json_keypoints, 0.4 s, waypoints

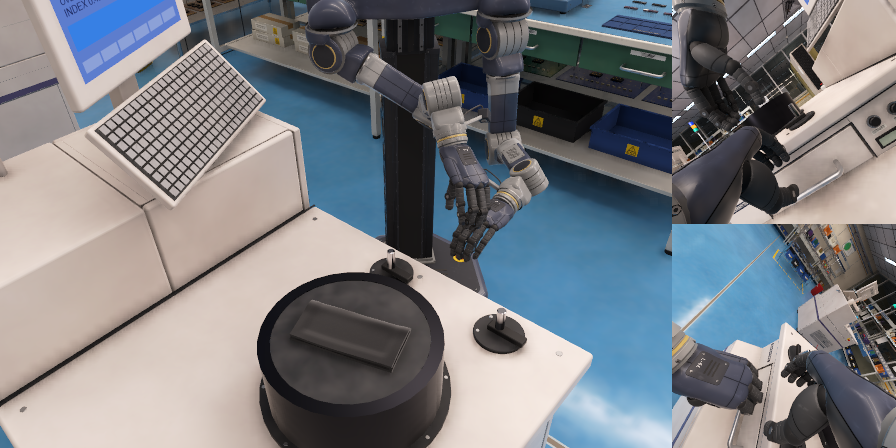R 563 37 935, 14 -18 -97, 87 49 3, 65, tips 15 7 124, 21 87 126, 4 86 126, -12 87 122, -27 89 109. L 546 45 816, 42 -47 -78, -55 55 -63, 33, tips 15 -23 125, 21 -71 125, 4 -71 125, -12 -71 122, -28 -73 109. Camera 1490 -171 1636, -79 -4 -61, 1 100 -8
{"right": {"points": [546.2, 59.2, 1052.1, 526.1, 16.5, 933.9, 599.6, 58.3, 936.6], "thumb": [15.3, 7.0, 124.4], "index": [20.9, 87.0, 125.9], "middle": [4.1, 86.3, 125.8], "ring": [-12.4, 87.1, 121.9], "little": [-27.4, 89.4, 109.1]}, "left": {"points": [495.8, 101.3, 909.2, 531.2, 59.4, 799.2, 560.5, 30.1, 832.7], "thumb": [14.9, -22.7, 124.7], "index": [20.6, -70.7, 125.0], "middle": [4.0, -71.2, 125.4], "ring": [-12.3, -71.1, 121.7], "little": [-27.9, -73.5, 109.0]}}

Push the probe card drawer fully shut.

{"right": {"points": [546.3, 59.4, 1052.1, 526.1, 16.6, 934.0, 599.4, 58.3, 936.5], "thumb": [15.0, 6.8, 124.4], "index": [20.9, 86.8, 125.9], "middle": [4.1, 87.8, 125.8], "ring": [-12.4, 87.3, 121.9], "little": [-27.9, 89.8, 109.4]}, "left": {"points": [495.3, 99.4, 910.5, 530.7, 57.5, 800.5, 560.0, 28.2, 834.0], "thumb": [14.8, -22.8, 124.7], "index": [21.6, -70.7, 125.0], "middle": [3.9, -71.9, 125.4], "ring": [-12.3, -71.2, 121.7], "little": [-28.0, -73.6, 109.0]}}
